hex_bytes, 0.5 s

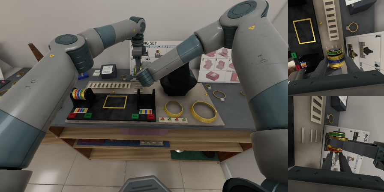R 14 399 609, 2 47 88, 1 -88 47, 24. L -35 397 614, 0 100 0, 2 0 100, 62. Base. Head -6 46. Camera 548, 0 72 69, 100 0 0

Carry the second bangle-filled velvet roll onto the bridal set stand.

6A584369F800800800CF380080080080080080093E800800800800800
